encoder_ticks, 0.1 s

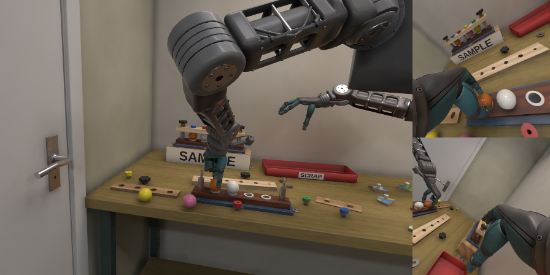R joints -44 31 25 139 83 -44 -47, 355 -262 1097, 38 32 -87, 67 55 50, 96, tips 15 -12 123, 21 106 124, 4 106 125, -13 107 122. L joints 54 63 -98 117 26 -33 45, 403 176 926, -1 -1 -100, -78 63 0, 21, tips 16 -21 124, 15 -68 125, 6 -45 64, -10 -43 56. Torso joints 527. Base. Camera -126 874 1263, 63 -75 -22, -76 -65 6
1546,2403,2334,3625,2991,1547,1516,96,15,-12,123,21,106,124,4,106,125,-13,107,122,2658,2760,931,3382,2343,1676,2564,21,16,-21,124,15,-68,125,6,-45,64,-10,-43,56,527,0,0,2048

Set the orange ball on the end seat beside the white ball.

1546,2403,2336,3626,2991,1546,1518,96,15,-12,123,21,106,124,4,106,125,-13,107,122,2652,2756,931,3373,2335,1681,2568,19,15,-22,124,15,-71,126,6,-45,64,-10,-43,56,526,0,0,2048
